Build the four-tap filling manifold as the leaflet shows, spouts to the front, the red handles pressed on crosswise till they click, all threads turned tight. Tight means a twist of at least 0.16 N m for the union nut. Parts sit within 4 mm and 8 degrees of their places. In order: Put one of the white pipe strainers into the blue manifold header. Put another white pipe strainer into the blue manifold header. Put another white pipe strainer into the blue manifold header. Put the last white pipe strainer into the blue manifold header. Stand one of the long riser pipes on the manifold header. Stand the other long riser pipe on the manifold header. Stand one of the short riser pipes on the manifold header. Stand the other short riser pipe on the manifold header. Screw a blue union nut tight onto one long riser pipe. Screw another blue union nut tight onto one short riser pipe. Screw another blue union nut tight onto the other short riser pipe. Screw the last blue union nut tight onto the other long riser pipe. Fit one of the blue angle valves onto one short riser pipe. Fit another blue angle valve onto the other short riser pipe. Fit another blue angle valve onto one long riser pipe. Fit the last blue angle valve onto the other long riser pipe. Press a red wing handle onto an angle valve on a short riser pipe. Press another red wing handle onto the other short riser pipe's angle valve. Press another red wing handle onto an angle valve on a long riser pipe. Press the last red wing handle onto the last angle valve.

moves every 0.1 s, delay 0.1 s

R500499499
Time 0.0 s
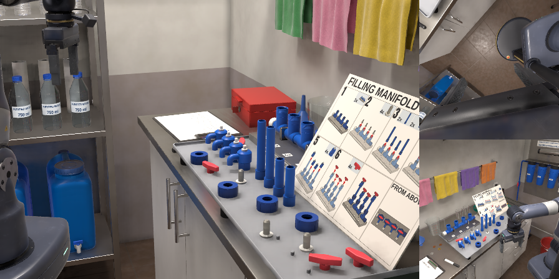C518 R411577598500600500487500401110e394512516

B502503500
B508511500
B517521500
B525531500
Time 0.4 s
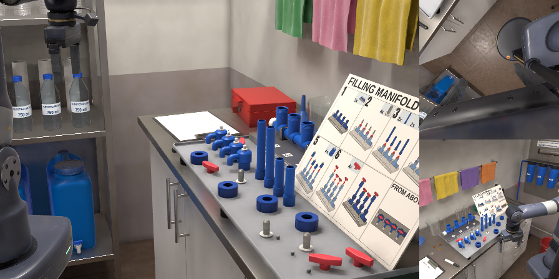C518 R415577602501600500487500401110e398512520

B531539500
B535544500
B537547500
B538549500
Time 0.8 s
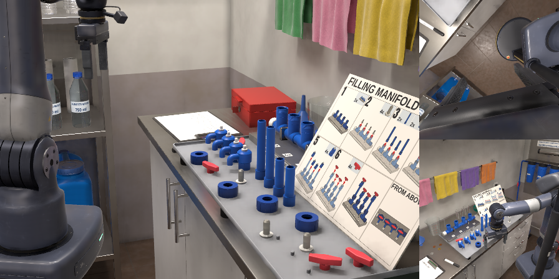C518 R432577619500600500487500401110e415512536

R501500499 B537547500
B535544500
B530538500
B523530500
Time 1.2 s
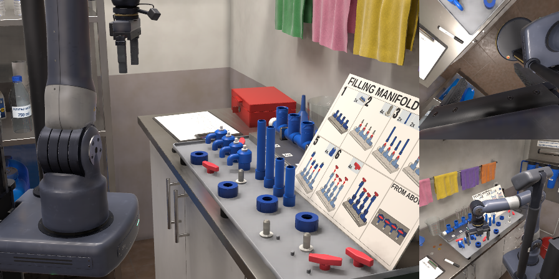C518 R450578636500600500487500401110e432512553

B516520500
B508509500
hold
hold
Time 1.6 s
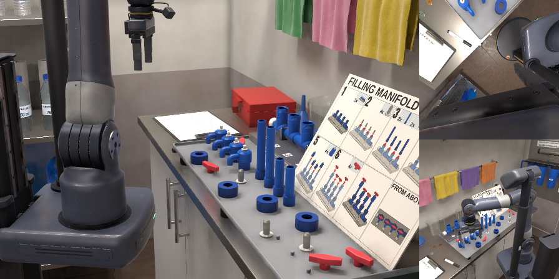C518 R455577640500600500487500401110e437512557

hold
hold
hold
hold
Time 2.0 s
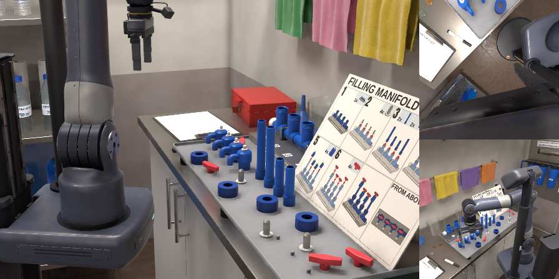C518 R455577640500600500487500401110e437512558

R512507487500501500460
R524516474500501500460
R531519465500501500460
R531519463500502500500
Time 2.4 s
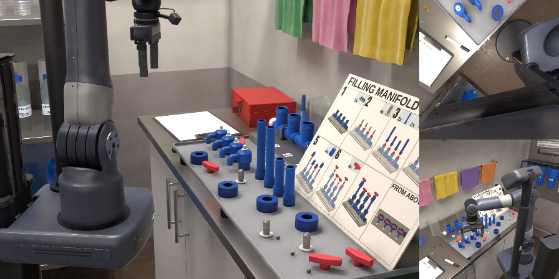C518 R463583631500600500486500401110e437511552

R530519462500503500500
R529520461500502500460
R528520460500502499460
R527520459500502499460
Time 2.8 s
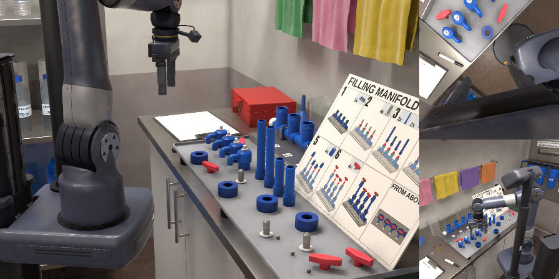C518 R475592615499600500483500402079e434511544

R527522459499502499460
R527522460499502499460
R528523462500502500500
R529523463
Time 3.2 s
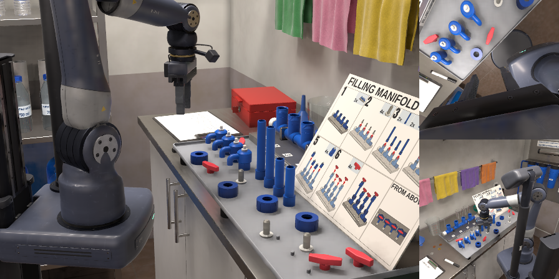C518 R487602598499600501480500402043e432511543

R531524464
R532524466499500499500
R535523469
R538523471
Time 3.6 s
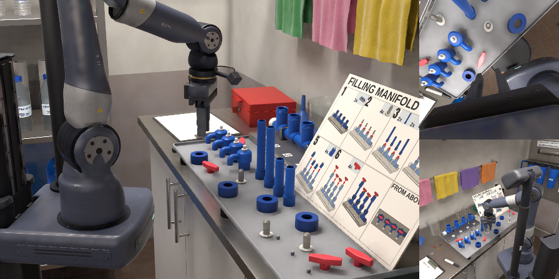C518 R501612583499600500479500402030e438511547

R539522477
R539520482
R534518488
R525515494
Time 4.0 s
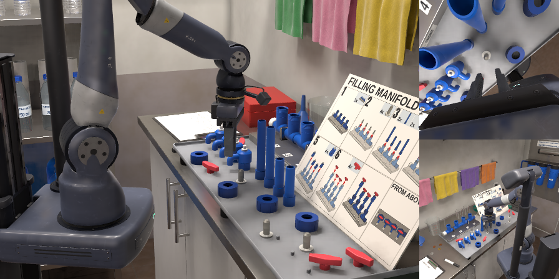C518 R516621575499600500479500402030e452513552

R513509498
hold
hold
R500499500
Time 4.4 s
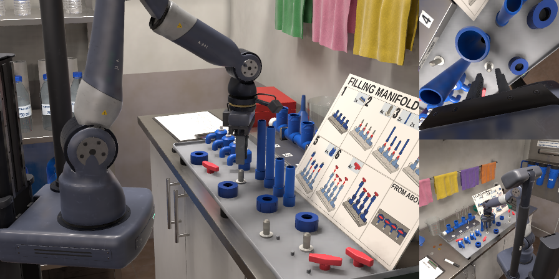C518 R520623574500600500479500402030e456514553

R500501500
R500510500500501500500
R500519499
R500519499
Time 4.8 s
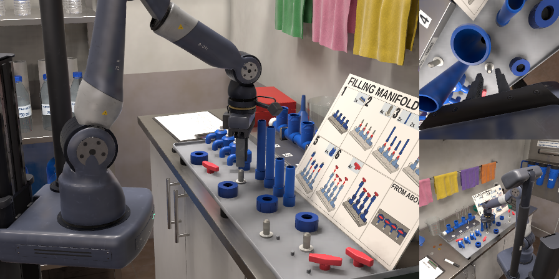C518 R520628574500600500478500402030e459515554

R500513499
R499506499
hold
hold
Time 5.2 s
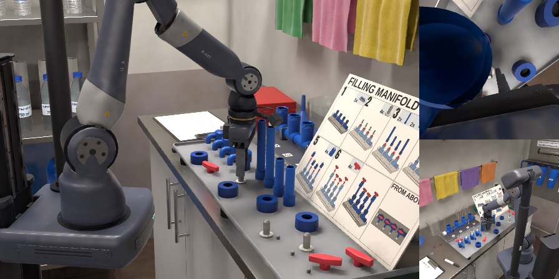C518 R520631574500600500478500402030e461515554

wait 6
R499499499500500500470
hold
hold
hold
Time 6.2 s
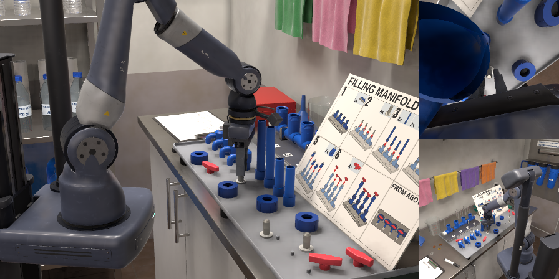C518 R520631574500600500478500402014e461515554

hold
hold
R500495499
R500487499
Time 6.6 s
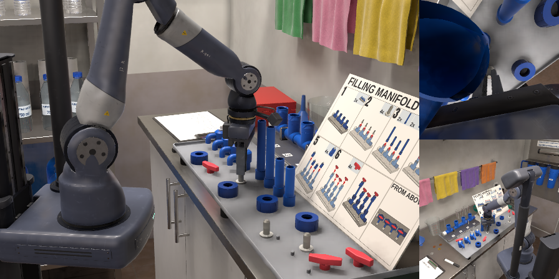C518 R520631574500600500478500402012e461515554

R498473500
R494459500
R497453507
R505457521500500500500
